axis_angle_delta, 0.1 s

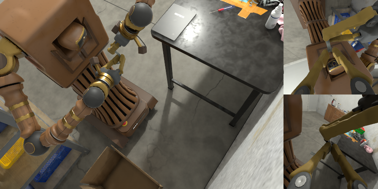R 334 55 979, -28 92 -28, 93 34 16, 2. L 305 63 1018, -54 -37 -76, 31 -92 23, 11. Camera 791 -197 1681, -37 23 -90, 78 60 -17

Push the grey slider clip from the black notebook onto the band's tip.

right gripper: 0.0
left position: 0.2 0.0 -0.1; gripper: 0.8
